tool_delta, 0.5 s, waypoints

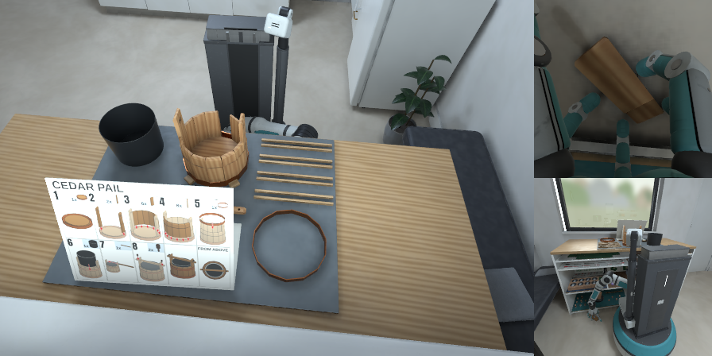R 367 1678 841, -1 100 0, 64 0 -77, 140, tips 0 -116 132, 35 -12 146, 35 48 147, -35 48 147, -35 -12 146. Base. Camera 1704, 1 83 56, 100 -2 0

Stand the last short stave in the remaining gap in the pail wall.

R585501509500500500501t500499499i500500500m500500500r500500500l500500500
